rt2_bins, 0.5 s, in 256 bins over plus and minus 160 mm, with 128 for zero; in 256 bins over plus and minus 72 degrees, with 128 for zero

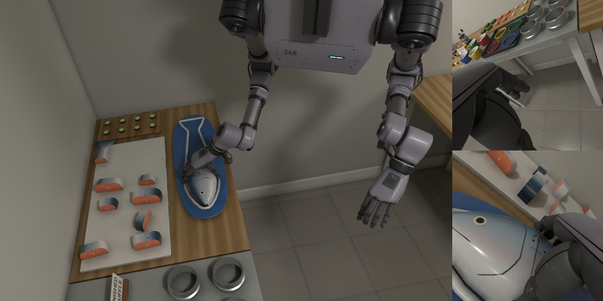R 165 -354 33, -4 -4 -100, 46 -89 1, 96, tips 15 -3 125, 27 118 117, 5 117 120, -17 112 119, -41 107 99. L 219 235 149, 0 0 -100, -90 44 0, 96, tips 15 12 123, 26 -105 124, 5 -106 125, -16 -106 122, -40 -102 103. Base. Camera 972 129 1027, -66 -31 -68, -36 93 -8

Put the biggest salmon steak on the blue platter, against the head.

0 128 128 128 128 128 128 0 128 113 122 129 137 120 128 136 122 127 136 122 127 134 124 128 128 128 128 128 128 0 128 128 128 128 128 128 128 128 128 128 128 128 128 128 128 128 128 128
